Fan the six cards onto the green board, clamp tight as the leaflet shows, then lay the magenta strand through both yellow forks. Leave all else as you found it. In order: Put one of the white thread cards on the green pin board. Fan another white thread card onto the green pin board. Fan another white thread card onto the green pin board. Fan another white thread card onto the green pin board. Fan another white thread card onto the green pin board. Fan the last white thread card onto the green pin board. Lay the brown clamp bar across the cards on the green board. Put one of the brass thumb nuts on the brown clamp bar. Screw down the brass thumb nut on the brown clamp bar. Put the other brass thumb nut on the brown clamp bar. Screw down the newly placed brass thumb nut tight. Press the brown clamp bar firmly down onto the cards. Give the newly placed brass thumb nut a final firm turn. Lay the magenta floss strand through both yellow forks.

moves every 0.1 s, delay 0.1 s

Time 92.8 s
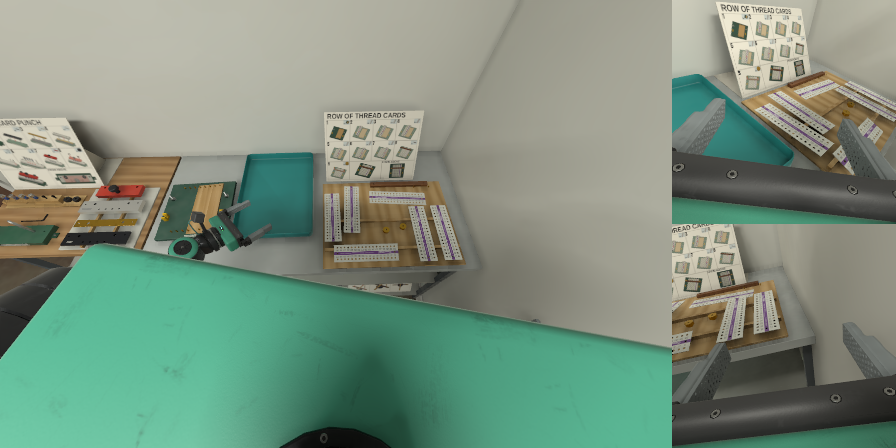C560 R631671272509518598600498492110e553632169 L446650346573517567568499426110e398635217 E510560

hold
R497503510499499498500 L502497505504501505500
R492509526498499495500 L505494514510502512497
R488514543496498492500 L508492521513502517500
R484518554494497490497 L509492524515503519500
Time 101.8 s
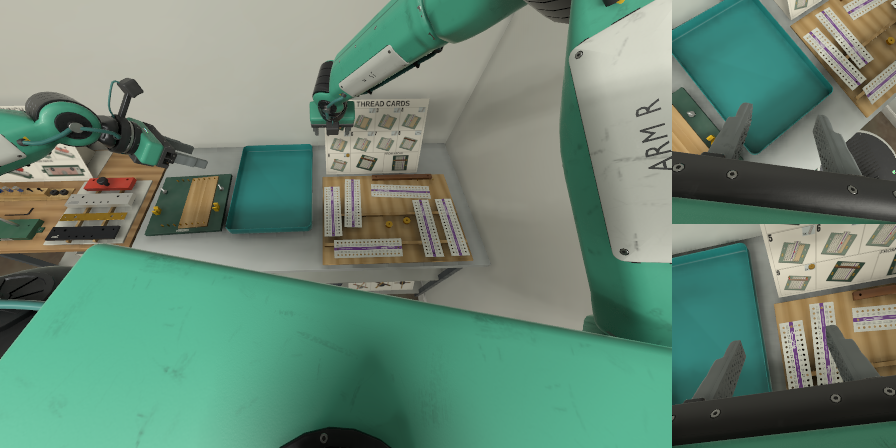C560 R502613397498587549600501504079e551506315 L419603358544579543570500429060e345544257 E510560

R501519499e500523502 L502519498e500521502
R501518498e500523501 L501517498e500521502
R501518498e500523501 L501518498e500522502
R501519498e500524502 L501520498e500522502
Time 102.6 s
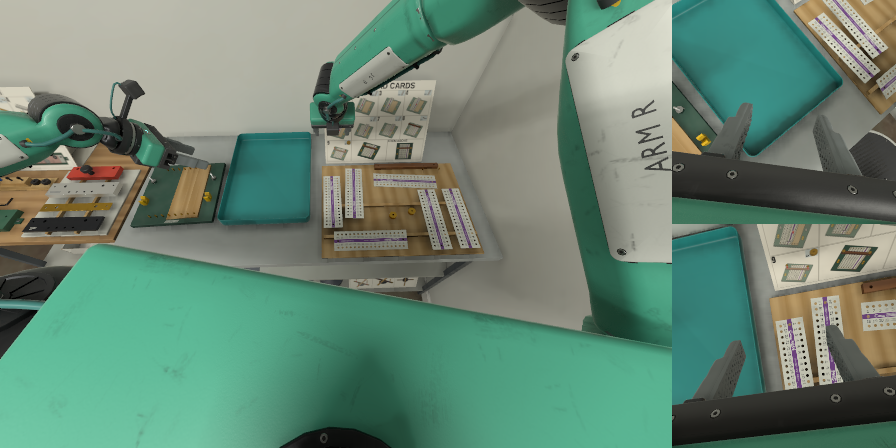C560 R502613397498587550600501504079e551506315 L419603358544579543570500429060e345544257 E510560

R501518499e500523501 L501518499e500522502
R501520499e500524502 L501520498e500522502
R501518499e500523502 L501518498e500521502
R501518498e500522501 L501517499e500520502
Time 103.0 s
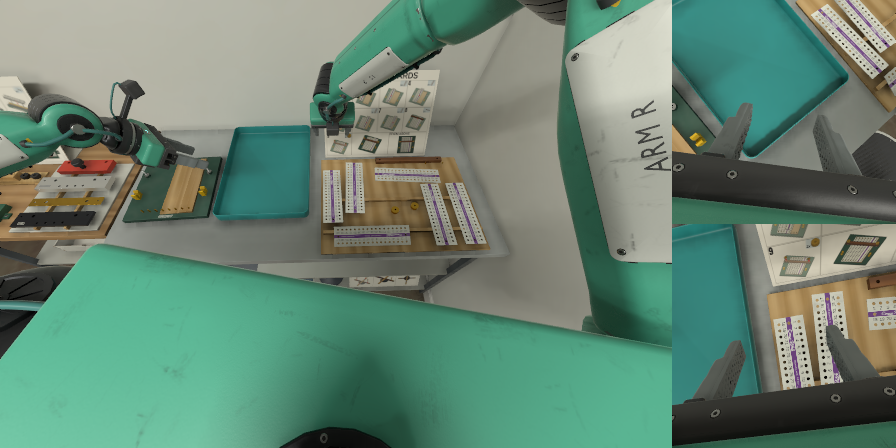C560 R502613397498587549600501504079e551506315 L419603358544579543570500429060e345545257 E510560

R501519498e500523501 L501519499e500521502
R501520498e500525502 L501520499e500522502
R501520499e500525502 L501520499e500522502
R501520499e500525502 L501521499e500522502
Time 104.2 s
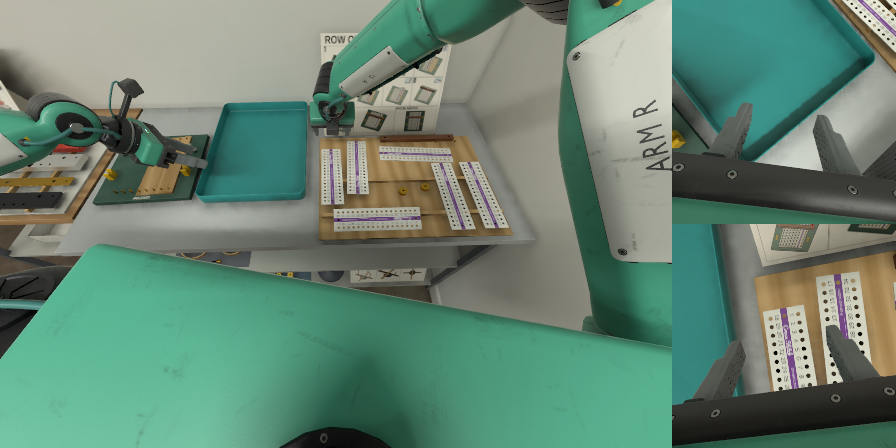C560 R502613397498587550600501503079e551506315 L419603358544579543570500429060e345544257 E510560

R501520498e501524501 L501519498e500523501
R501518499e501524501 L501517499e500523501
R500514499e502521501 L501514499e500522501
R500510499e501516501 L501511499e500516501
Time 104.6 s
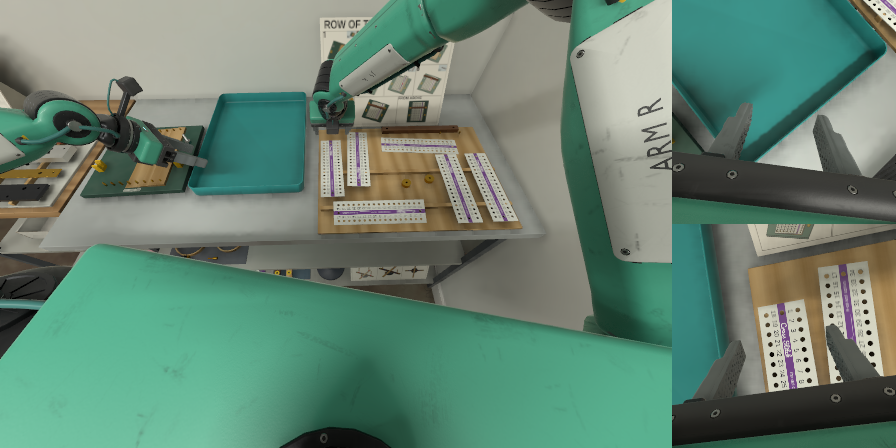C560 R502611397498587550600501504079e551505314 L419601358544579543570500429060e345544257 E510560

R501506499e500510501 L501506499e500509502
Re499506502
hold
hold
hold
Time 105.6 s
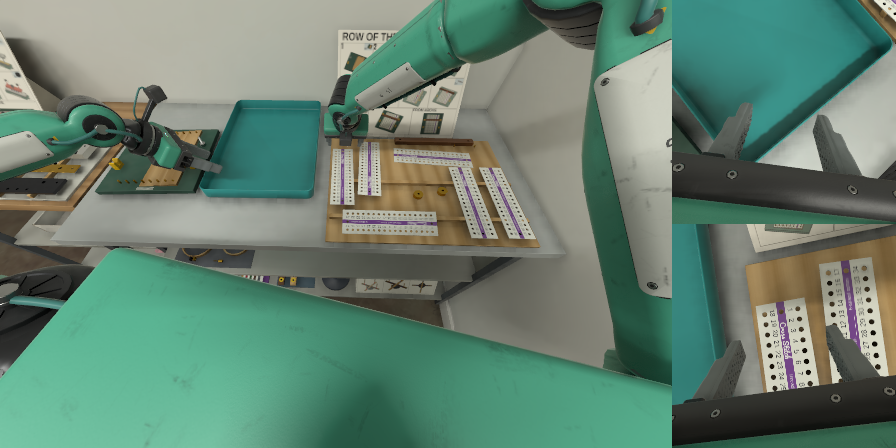C555 R525613394505587549599501490079e562507306 L437603367550579537560500420060e350546277 E518555

E559458
hold
hold
hold
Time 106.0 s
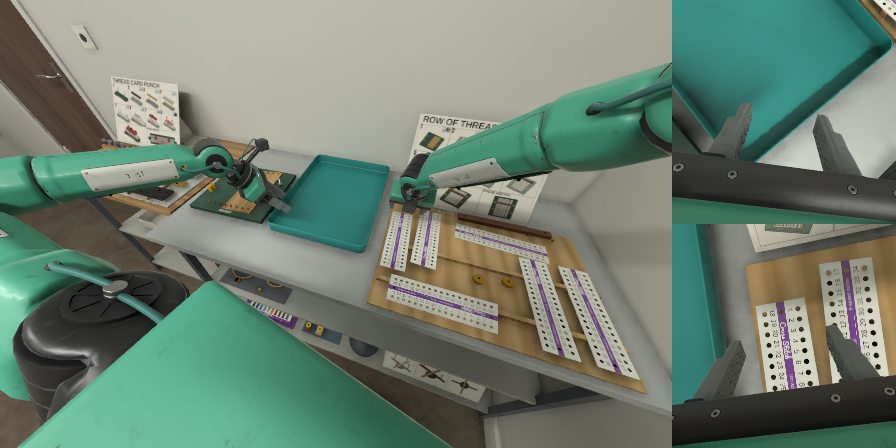C545 R563616382516587547594501466079e578510287 L472606377557579523538500408060e365549311 E533545

hold
hold
hold
R498513497500500499500e505514506
R496526496499500499500e510524510
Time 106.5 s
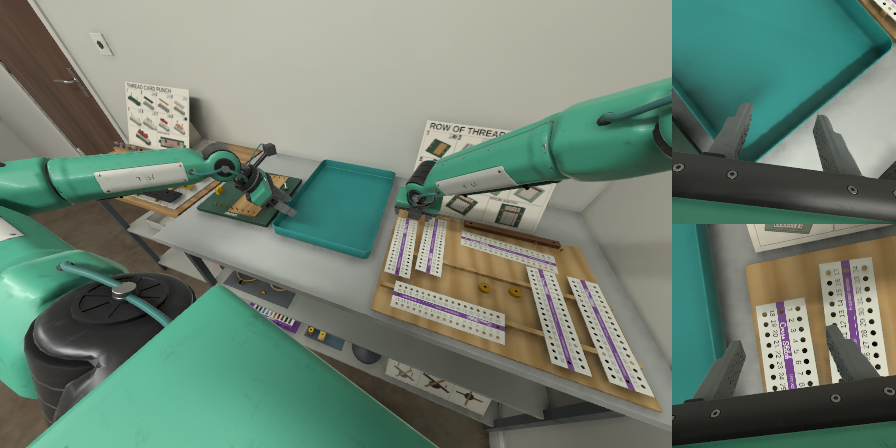C544 R564618382517587547594500465079e579512287 L473606378557579523538500407060e366549312 E533544

R496528496499500499500e511527511
R498522498e510524508
R499519498e510523507
R499515498e511520505
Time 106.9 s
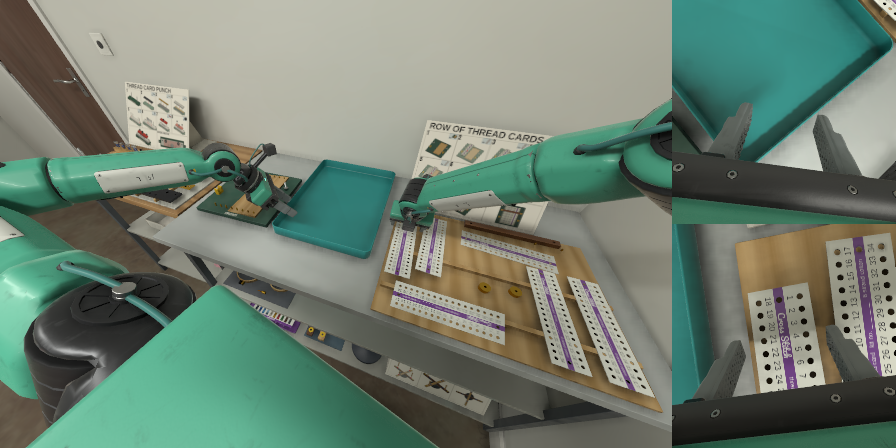C544 R563629381518587546594499465079e583521291 L473606377557579523538500407060e365549312 E533544

R500509498e508514503
Re503508502
hold
R499498499500499500479
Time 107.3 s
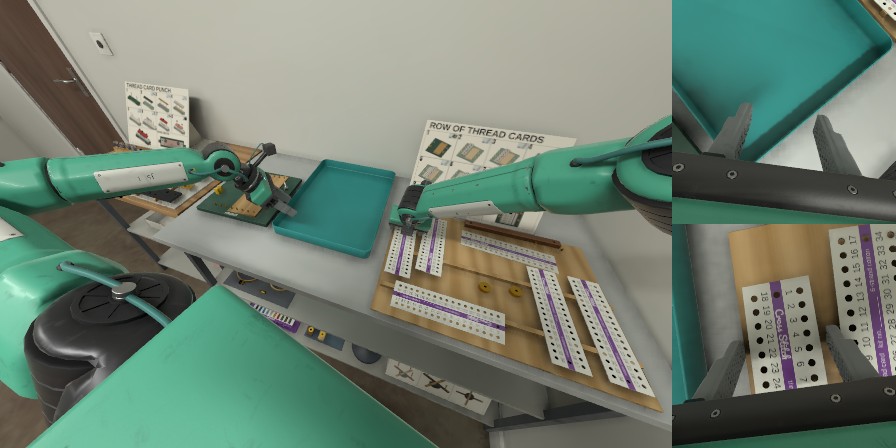C544 R563631381518587546594499465079e585524291 L473606377557579523538500407060e365549312 E533544

hold
R500499499500500500500
hold
hold
hold
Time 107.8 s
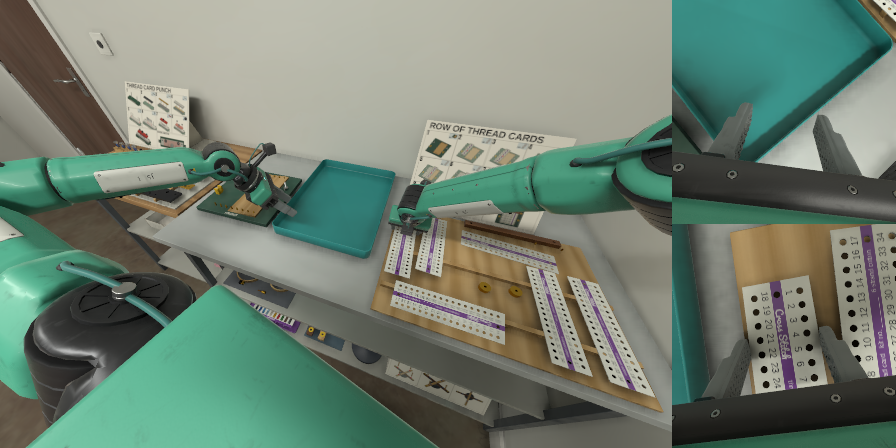C544 R563631381518587546594499465067e585524291 L473606377557579523538500407060e365549312 E533544

hold
hold
R501499499
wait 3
R500485499e511500497
R500471499e522499493
R504465503501503500500e525503493
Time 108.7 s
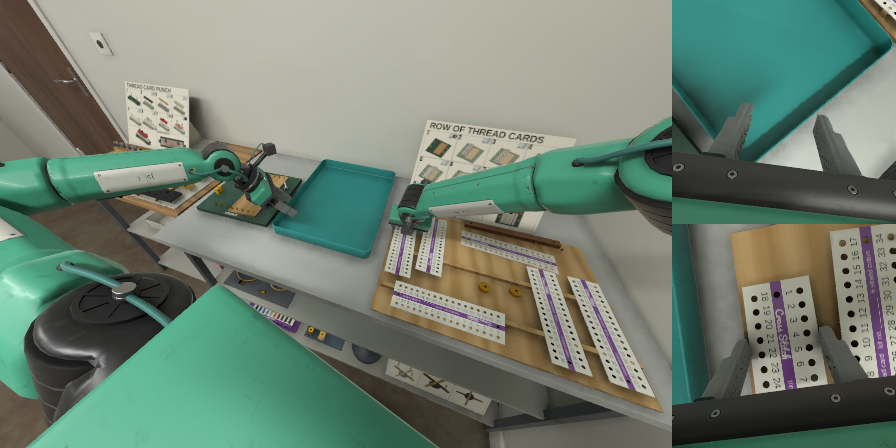C544 R563627381518587546594498465067e590523289 L473606377557579523538500407060e366549312 E533544

R508468509502508499500e518510497
R513478516503516498500e507519504
R516489519504523497500e498531511
R515495517505523497500e493531512
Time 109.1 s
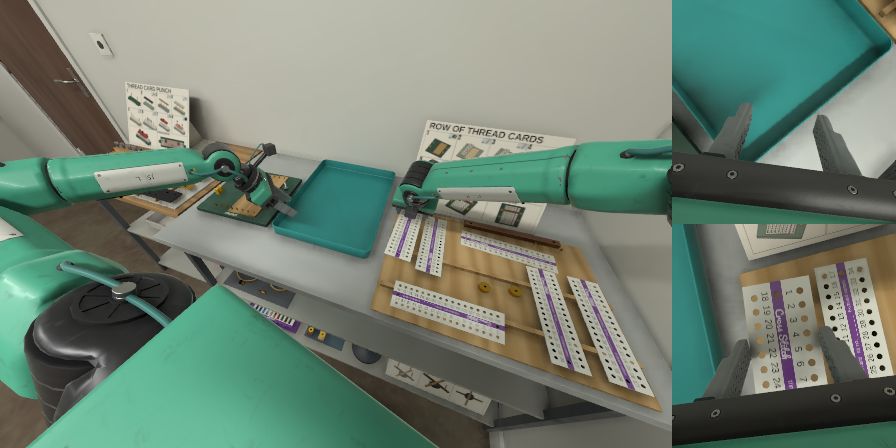C544 R567616386527586544587498450067e595530290 L473606378557579523538500407060e365549312 E533544

R512498513504517497500e492525509
R507498506503509498500e494515506
hold
hold
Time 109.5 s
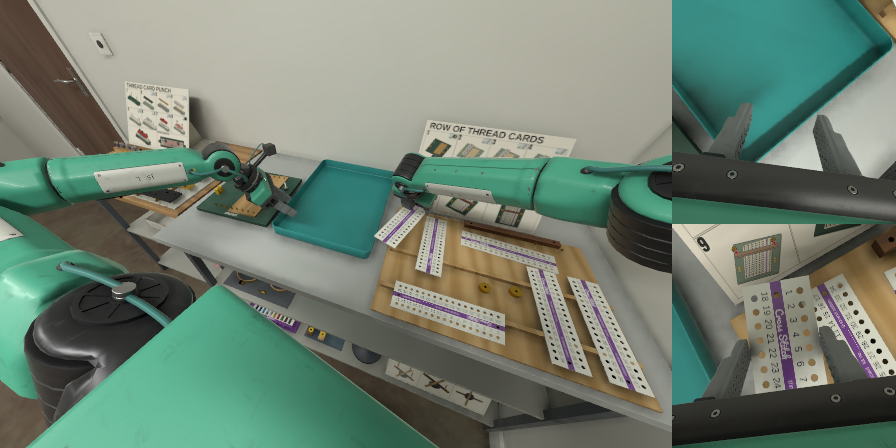C544 R571616391539583541574498433067e593536292 L473606377557579523538500407060e365549312 E533544

R500499499500500500500
R500499499
hold
B501505503
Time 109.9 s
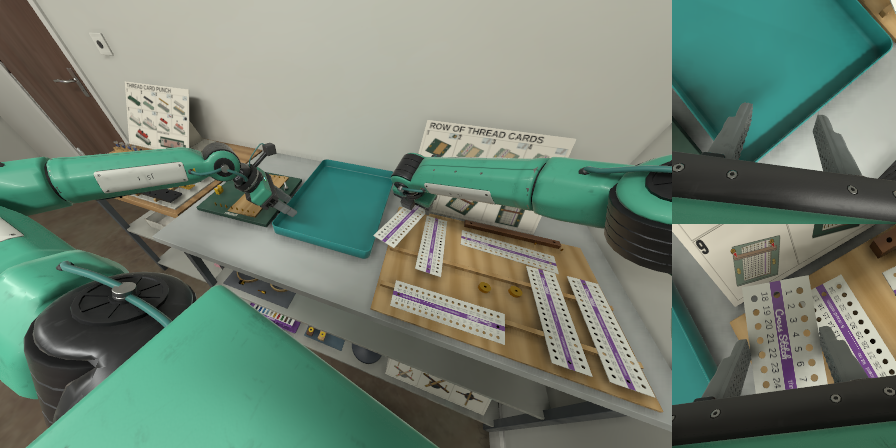C544 R571616391539582541574498433067e593536292 L473606377557579523538500407060e365549312 E533544

B502513509
B503523515
B504532521
B506541527
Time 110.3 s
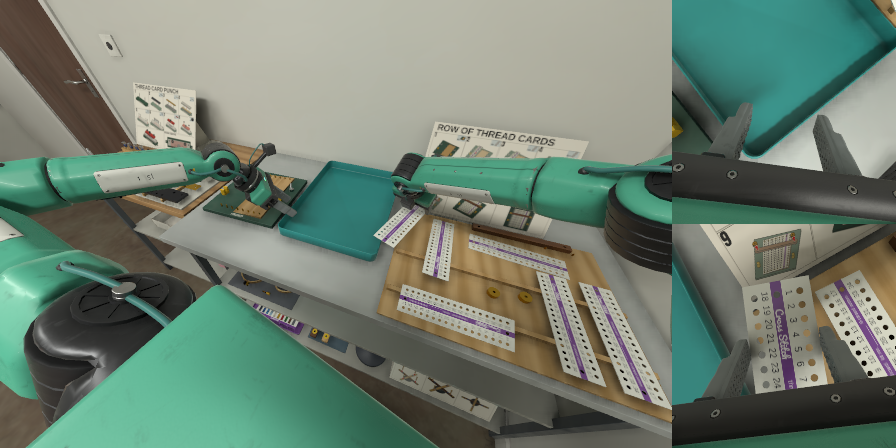C544 R570616391539583541574499433067e589537296 L472606378557579523538500407060e362549312 E533544

B507548532
B507555536
B507560539
B507563541
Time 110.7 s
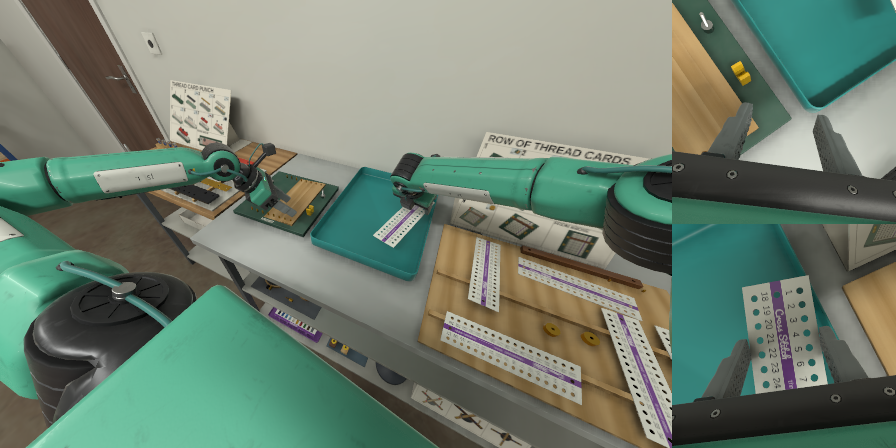C544 R571616391539583541574498433067e588536296 L472606378557579523538500407060e361549312 E533544

B507565542
B508566543
B508565543
B507562542
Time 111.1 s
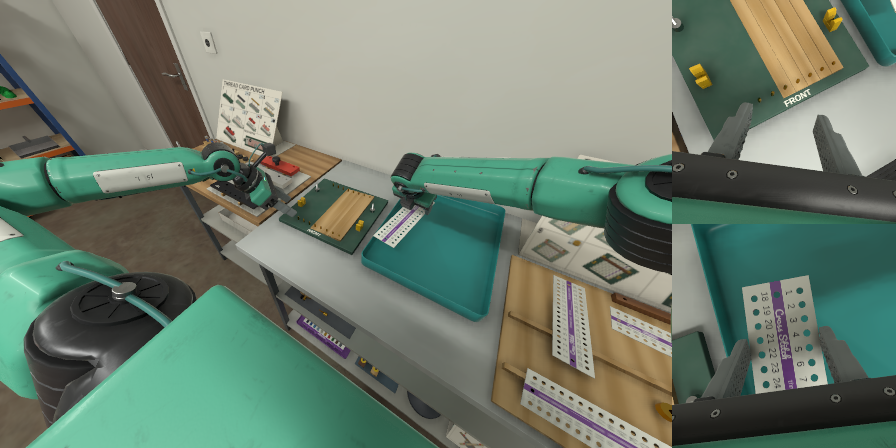C544 R571615391539582541574498433067e589536296 L473606377557579523538500407060e362549312 E533544

B507559539
B507553535
B506547531
B505539526
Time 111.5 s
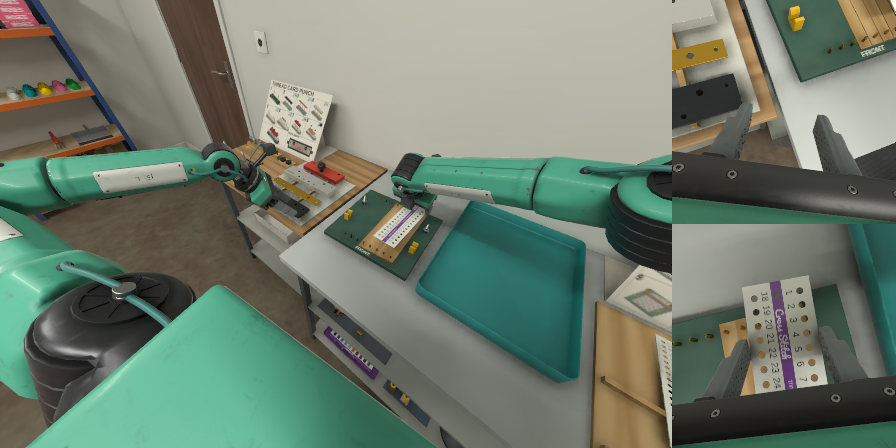C544 R571615390539582541574498433067e591536294 L473606377557579523538499407060e363549311 E533544

B504530520
B503521514
B502511507
hold
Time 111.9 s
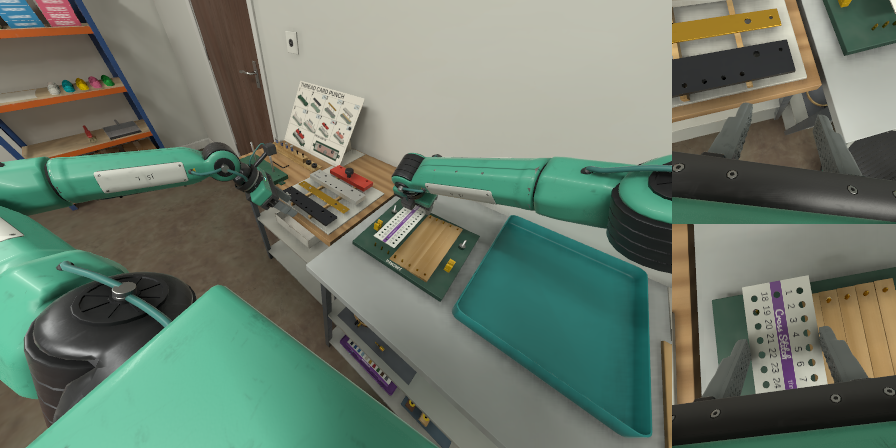C544 R572615390539582541574498433067e594536292 L473606377557579523538499407060e366549311 E533544

hold
hold
hold
hold
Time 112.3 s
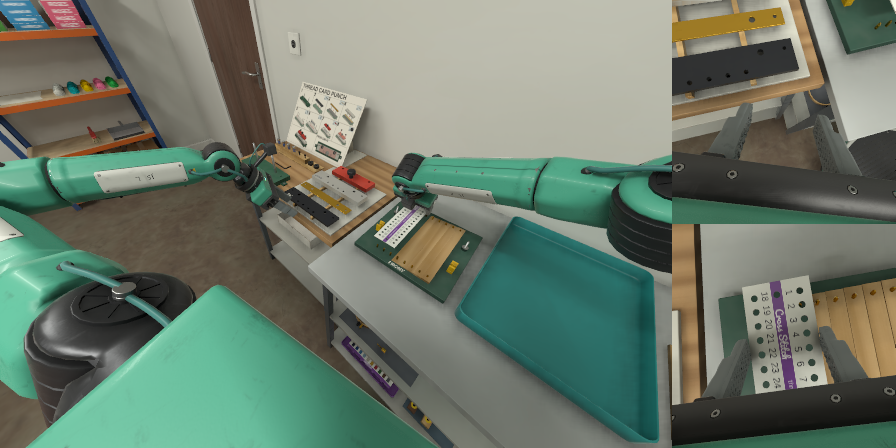C544 R571615391539583541574498433067e592536293 L473606377557579523538500407060e365549312 E533544

hold
hold
hold
E493501
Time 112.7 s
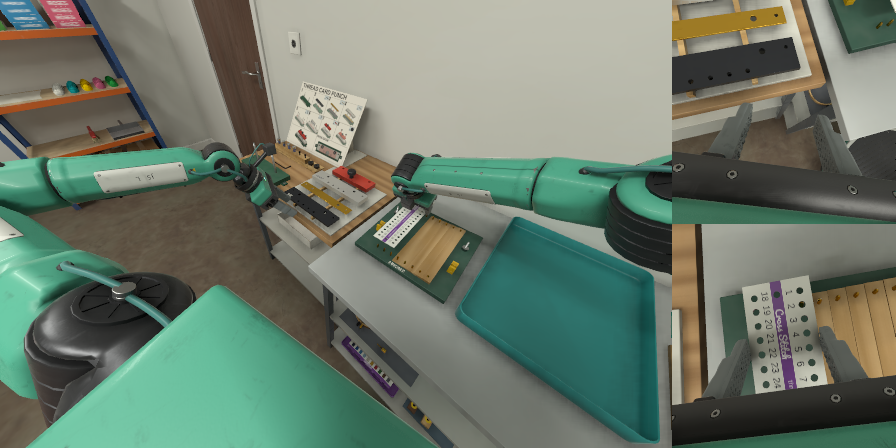C544 R571616391539583541574498433067e593536293 L473606377557579523538500407060e365549312 E533544

E473501
E443502
E410502
E380503
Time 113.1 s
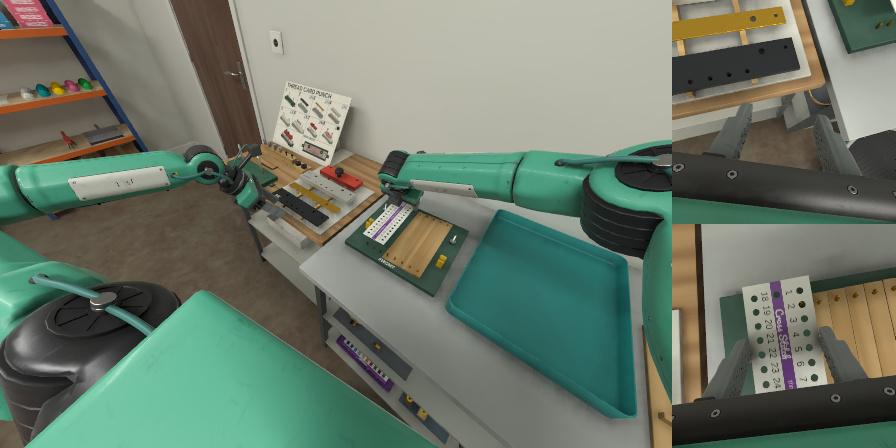C545 R549615398533583546582498443067e584536304 L453606372553579531550500413060e356549292 E525545

E359504
E348504
E349504
E361504
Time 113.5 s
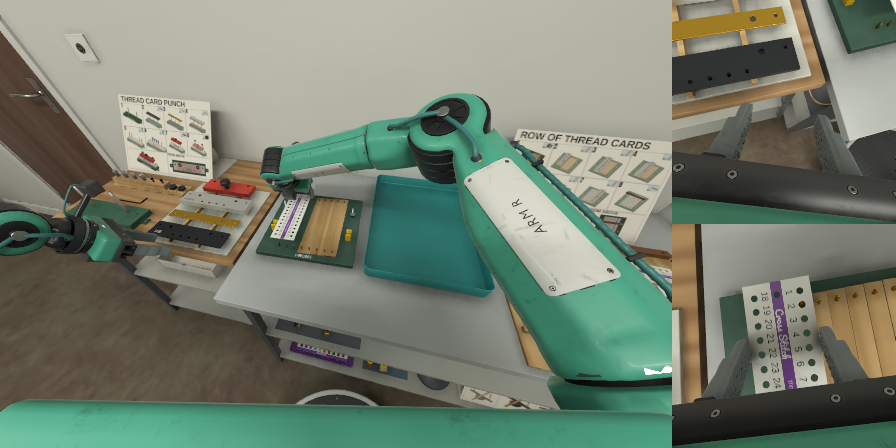C545 R448615395502583556600498499067e530536336 L384605320527579555590500456060e347548199 E491546

E383503
E415502
E450501
hold
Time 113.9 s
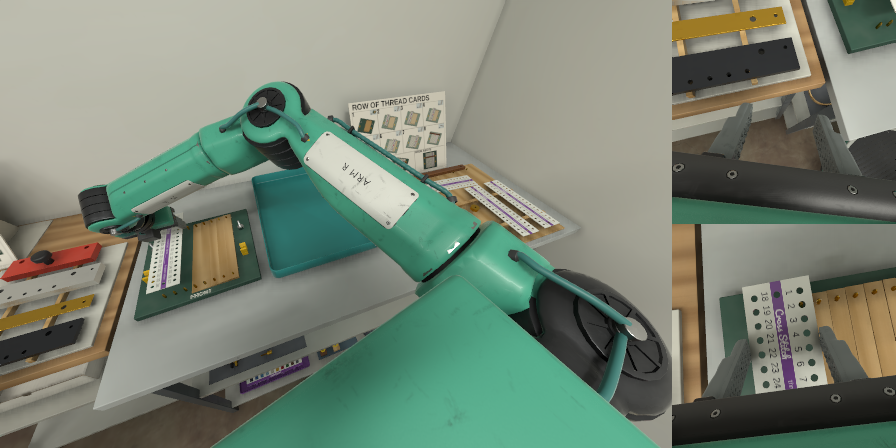C546 R379615350476583551589498546067e479536336 L357605253499579562600500503060e381548130 E464546

hold
hold
hold
hold
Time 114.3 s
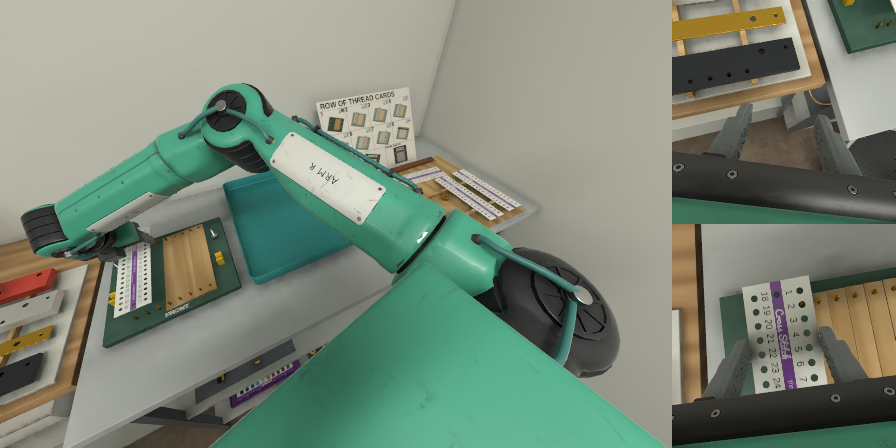C546 R373615344473583550587498550067e473536334 L356605246495579561600500508060e386548124 E461546

hold
R502508500
R502517500
R502520500499500500500
R502516500e496517501
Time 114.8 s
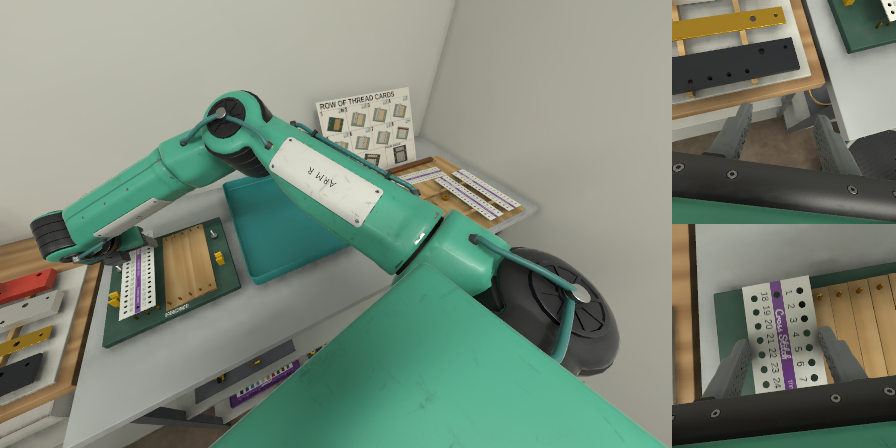C546 R373621344473583549587498550067e473539334 L356605246495579561600500508060e386548124 E461546

R502508501e497515502
hold
hold
hold
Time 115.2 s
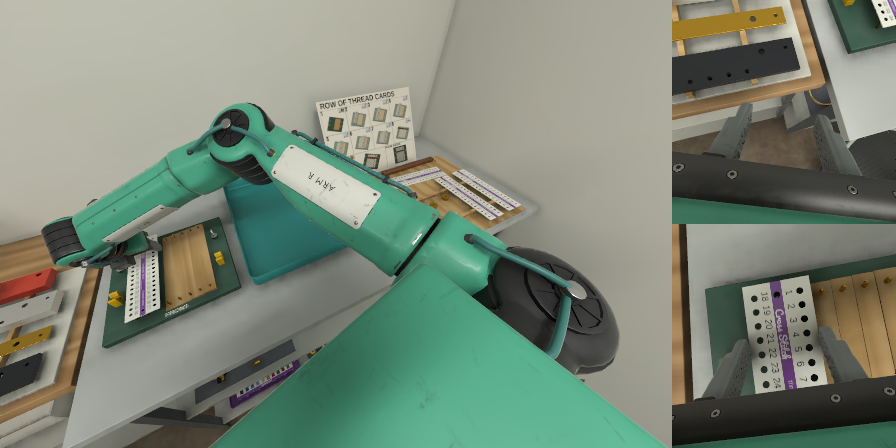C546 R373623344473583549587498550067e473542335 L356605246495579561600500508060e386548123 E461546

R501501500500501500500
R501504500
R501506500
R501506500
R502506500
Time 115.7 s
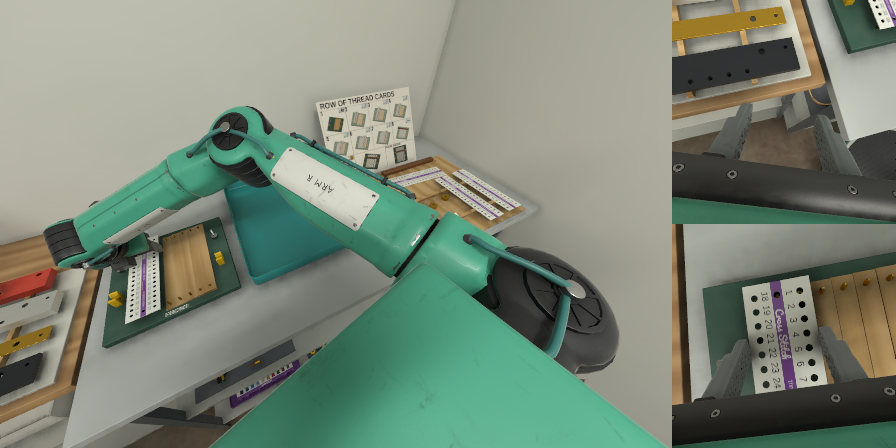C546 R373625344474583549587498549067e472544335 L356605246495579561600500508060e386548123 E461546

R502506500500500500510
R501504500500500500508
hold
hold
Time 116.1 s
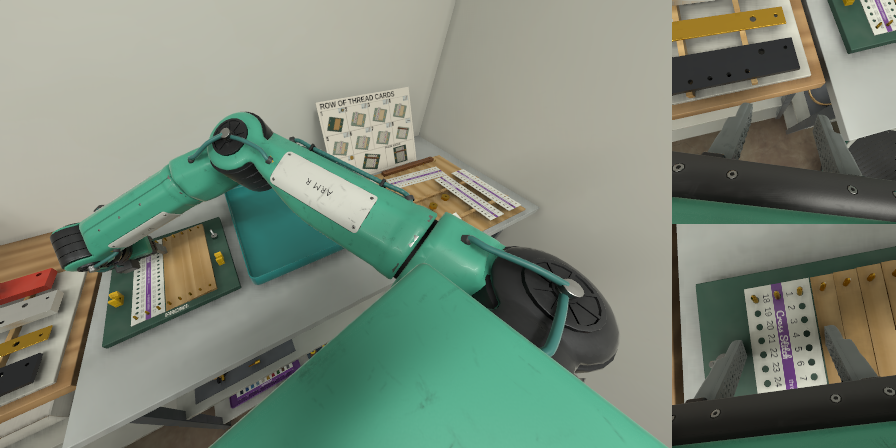C546 R373628344474583549587498549075e472545335 L356605246495579561600500508060e386548123 E461546

hold
R502498500
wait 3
R501482500
R504466500
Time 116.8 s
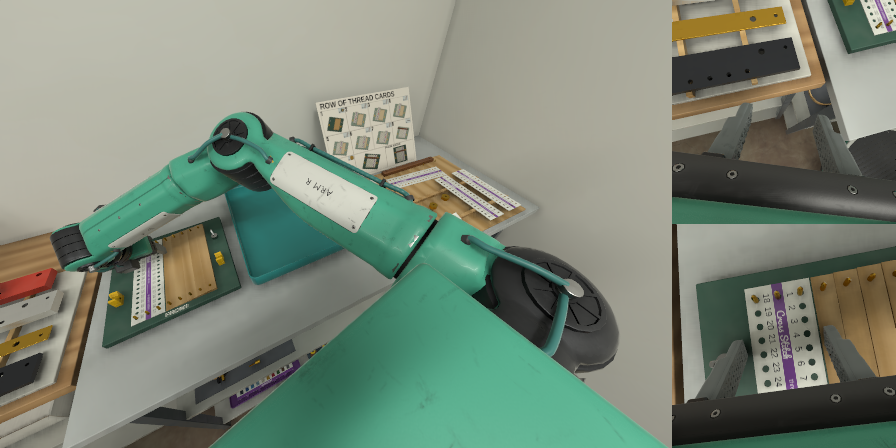C546 R373627344474583549587498549075e472544335 L356605246495579561600500508060e386548123 E461546

R516461504
R531468508
R547481514500501500500
R559493517e540474530
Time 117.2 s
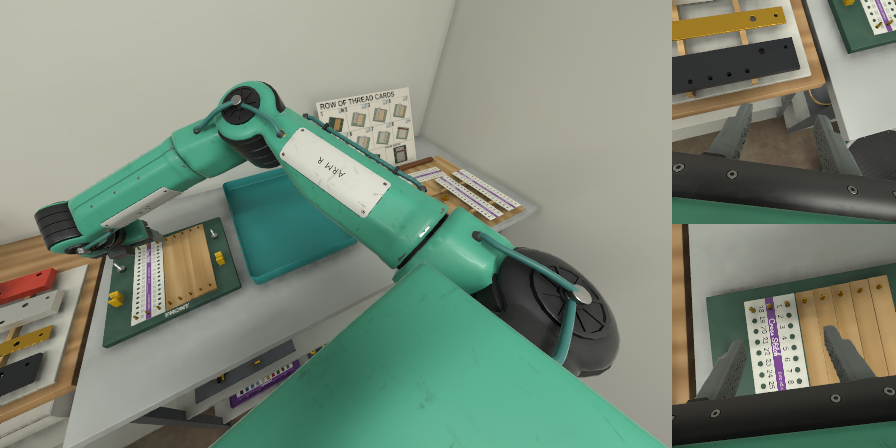C546 R382613346474583549587498549075e483532343 L356605246496579561600500508060e386548124 E461546

R564499519e544477530
R566499519e547481529
R566500518e549486527
R565501518e550488524
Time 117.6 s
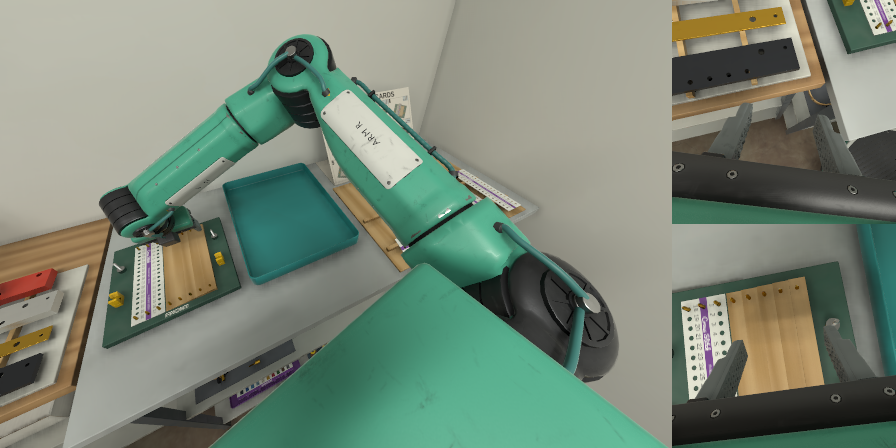C546 R408612354474583550587499549075e503522356 L356605246496579561600500508060e386548123 E461546

R565500518e552490522
R565500518500501500500e556495521
R565500518e563509524
R565501518e568516523
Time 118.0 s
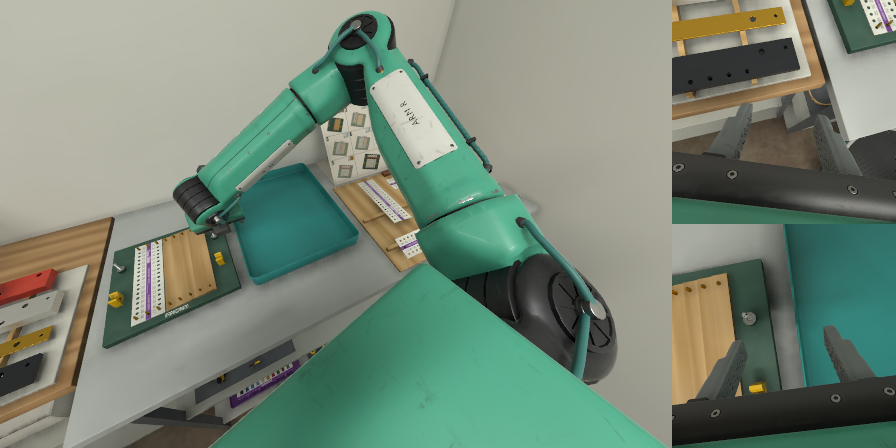C546 R435612361473582550587499548075e528521365 L356605246496579561600500508060e386548123 E461546

R565501518e572521519
R565500518e574521512
R564499518499501500500e579525506
R563499517e580528499
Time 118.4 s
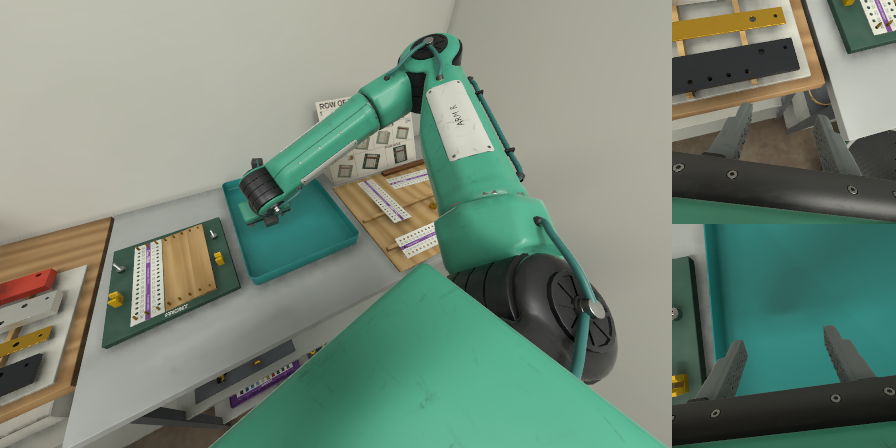C546 R462612369474583550588499548075e560530371 L356605246496579561600500508060e385548123 E461546

R563500517e581531491
R563500518e579532482
R563499518
R563499518
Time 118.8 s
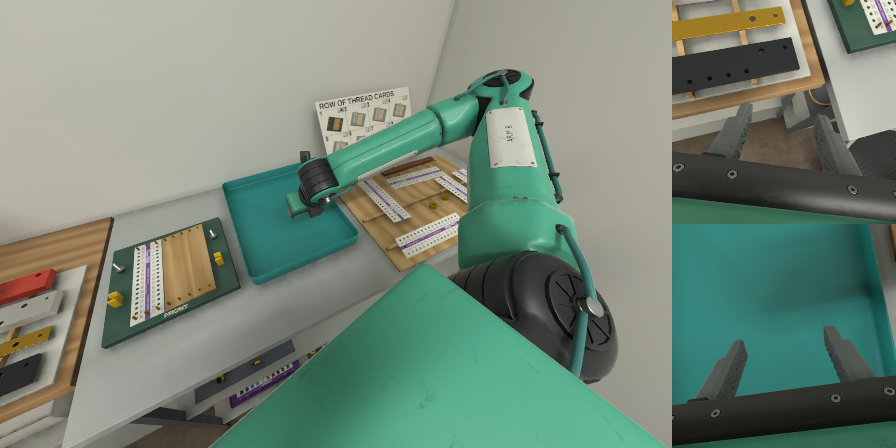C546 R489612377474583549588499548075e595543363 L355605246495579561600500508060e385548123 E461546

R562499517
R563500518500501500500
R563499518
R563499518501501501503
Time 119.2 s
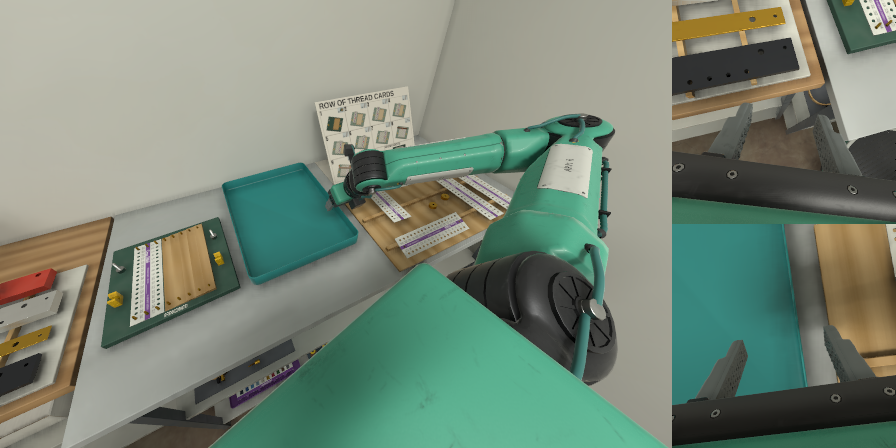C546 R515612384474583549588499547075e624557343 L355605246495579561600500508060e385548123 E461546

R562499518
R562500518
R563499518
R563499518
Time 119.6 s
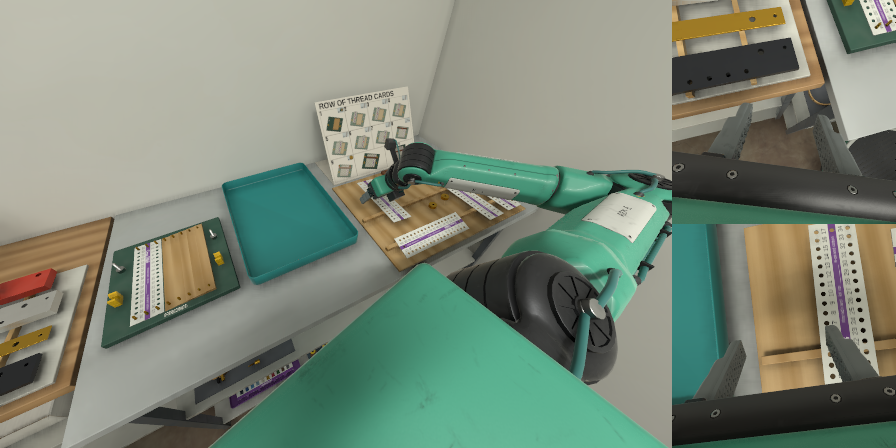C546 R542612392474583550588500547078e640569318 L355605246495579561600500508060e385548124 E461546

R563499518e515517457
R562499519e510516464
R563499519500501500500e508511469
R563500518e506507475
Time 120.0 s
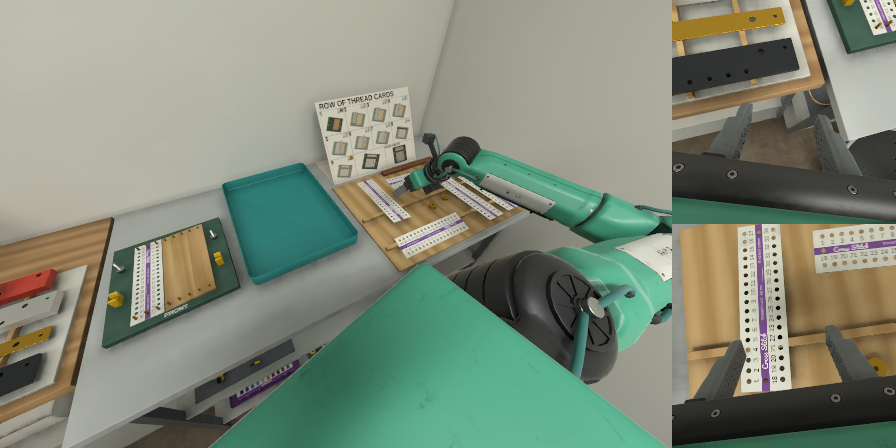C546 R569612400474583549588500547078e645576302 L355605246495579561600500508060e384549124 E461546

R563500517e504506480
R563499518e502505486
R563498518e501504491
R562499517e500503496
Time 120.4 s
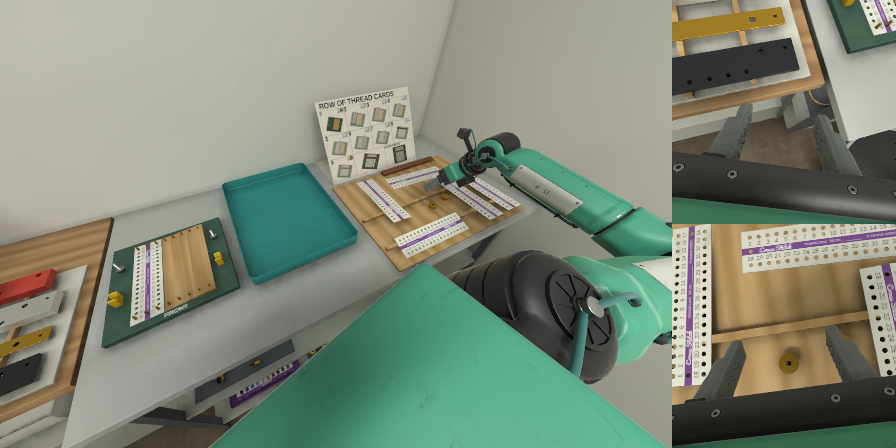C546 R596612408474583549589501546078e646578295 L355605246495579561600500508060e384549124 E461546

R559500517e500501499
R553501515e499501503
R538506510500501499500e499502503
R523510506e499503502
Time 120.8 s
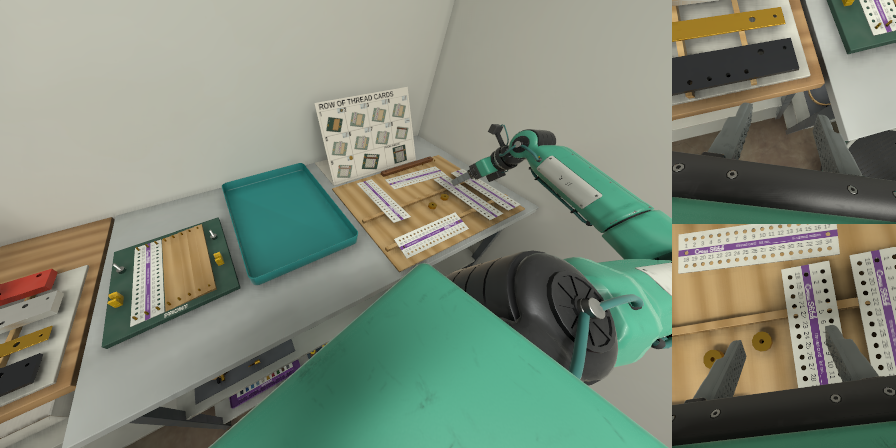C546 R620613414473583549589501546078e645579296 L355605246495579561600500508060e384549124 E461546

R510508503
hold
hold
hold
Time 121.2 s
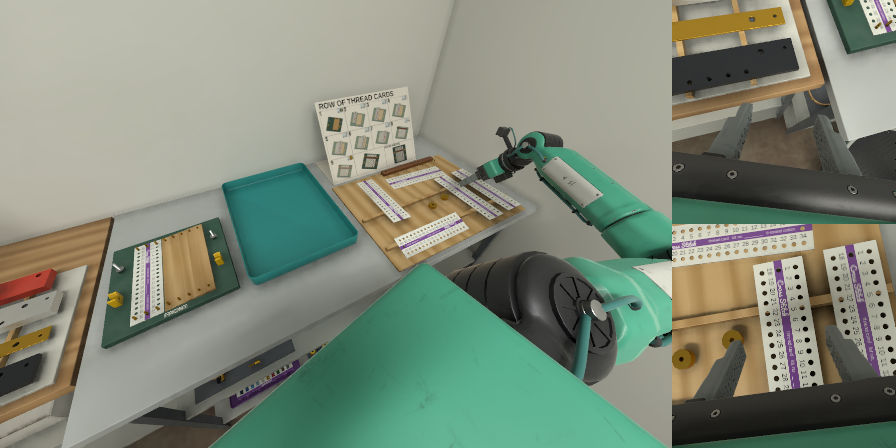C546 R624616416474583549589500546078e645579297 L355605246495579561600500508060e384549124 E461546

hold
hold
R499499498
R498499498
hold
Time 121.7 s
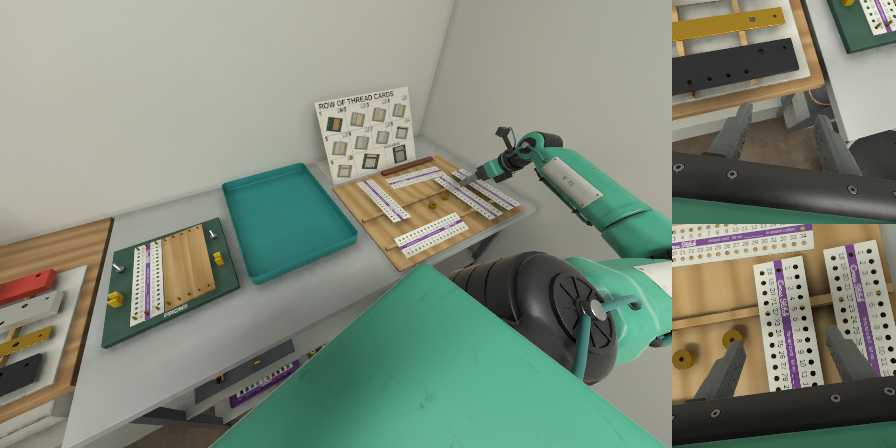C546 R623616415475583549589500546078e645579296 L355605246495579561600500508060e384549124 E461546

hold
hold
R503511498
R504522497
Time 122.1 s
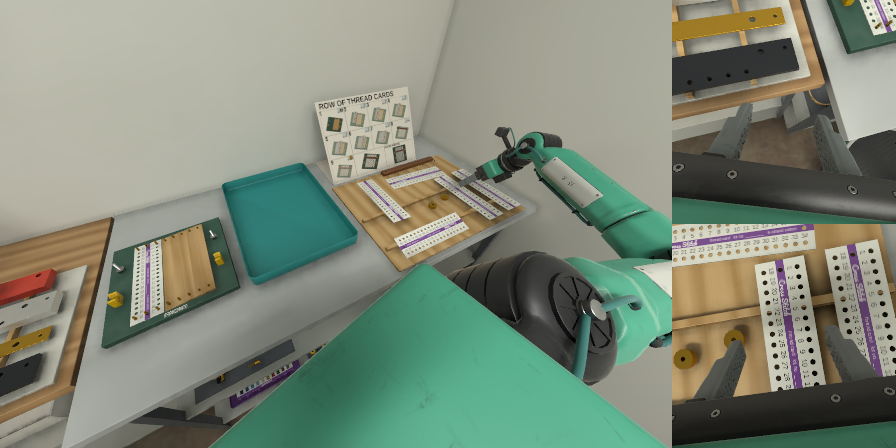C546 R623618415475583549589500546078e645579296 L355605246495579561600500508060e384549124 E461546

R504524497501501501500
R503519498e499508496
R502517498500500500500e498508499
R501514499
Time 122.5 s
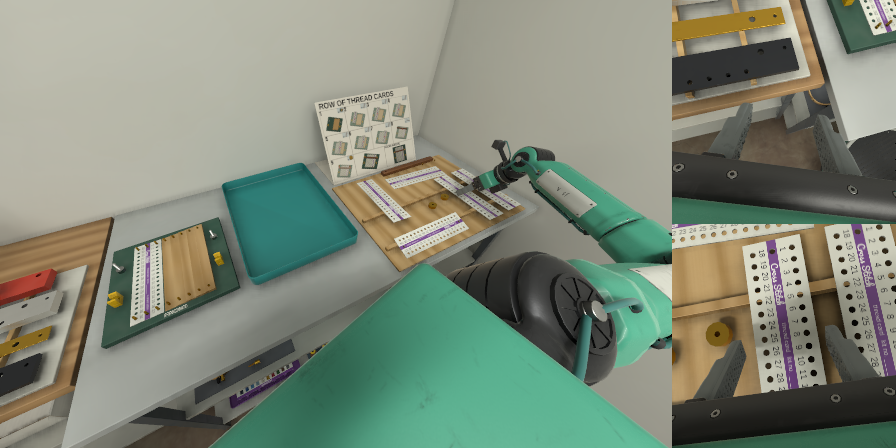C546 R625627415474583550589500545078e645582295 L355605246495579561600500508060e384549124 E461546

R500508499
hold
hold
R500499499500500500480
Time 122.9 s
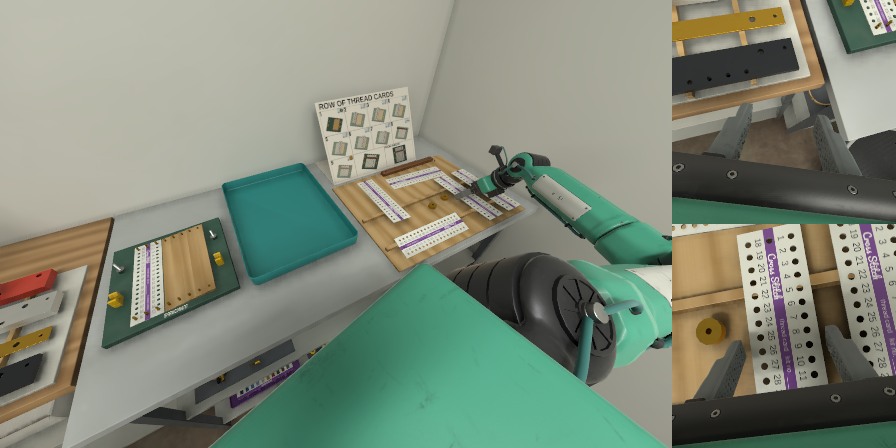C546 R625630415474583550589500545078e645582295 L355605246495579561600500508060e384549124 E461546

hold
hold
hold
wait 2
R500482499
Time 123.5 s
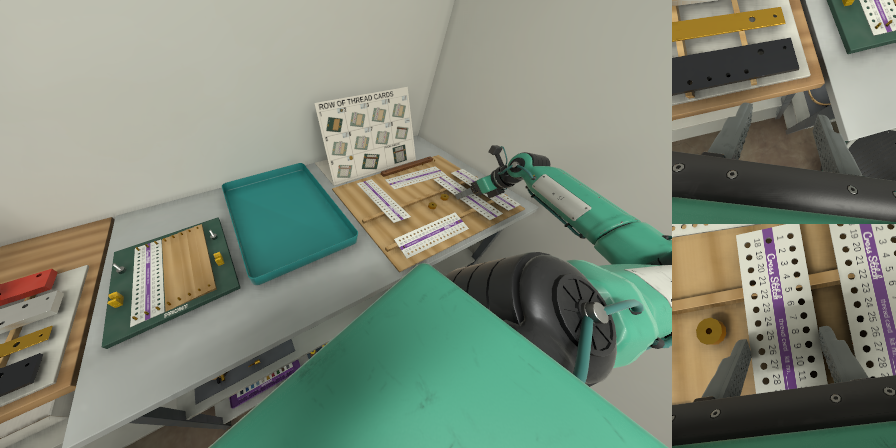C546 R624630415474583550589500545067e645582295 L355605246495579561600500508060e384549124 E461546

R496466498e502493499
R478465491e502495497
R460476485e502497494
R446487480e502496494
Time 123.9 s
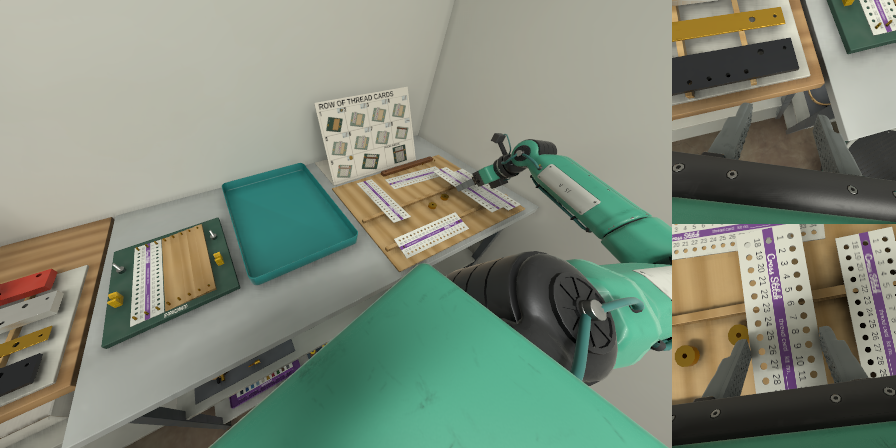C546 R616617412475583550589500545067e646580293 L355605246495579561600500508060e384549124 E461546

R439495478e501498497
R436499477e501497500
R436500477500499501500e500495506
R435499477e499495512
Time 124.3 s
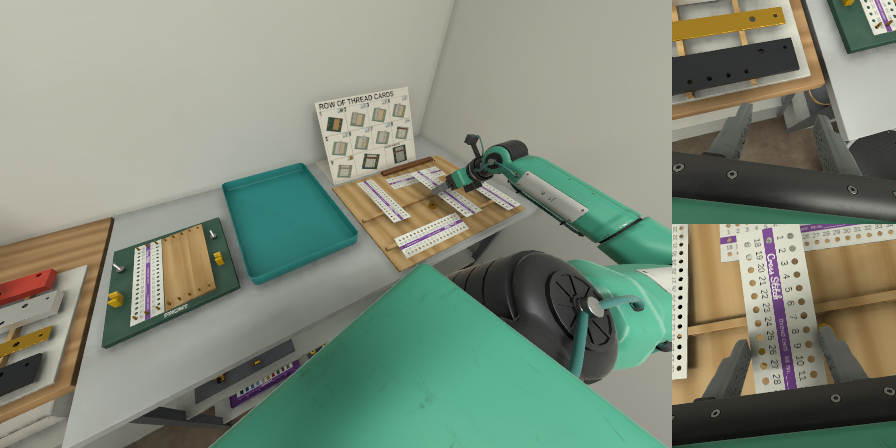C546 R589616403475583550589500545067e646578293 L355605246495579561600500508060e384549124 E461546

R436499477e497496518
R436499477e495494525
R436499477500499501500e493492531
R437500477e490488538
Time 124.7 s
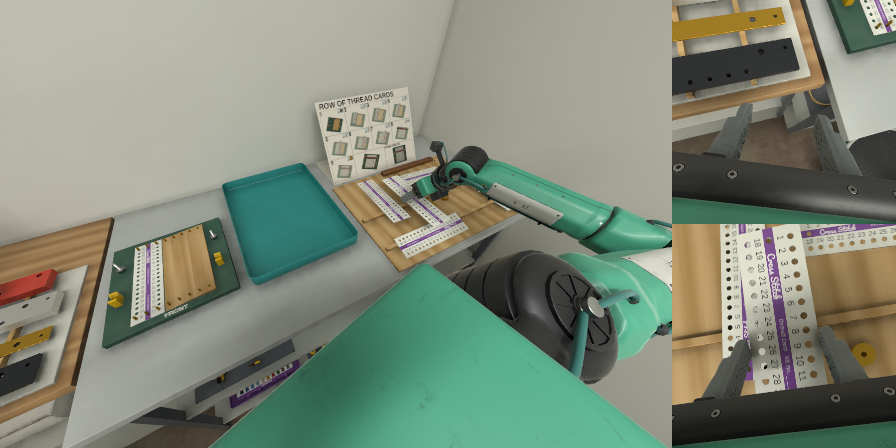C546 R561616393474583550589500546067e644576304 L355605246495579561600500508060e384549124 E461546

R437499477e485485546
R437499477499499500500e480478554
R437499477e472474560
R438500477e462467565
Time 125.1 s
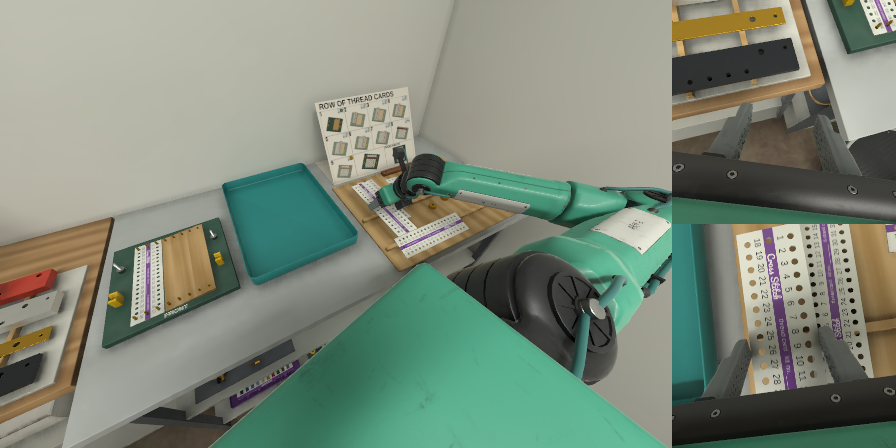C546 R534617384474583549588500547067e636567326 L355605246495579561600500508060e384549124 E461546

R437499477
R437500476
R437499477
R437499478500499500500
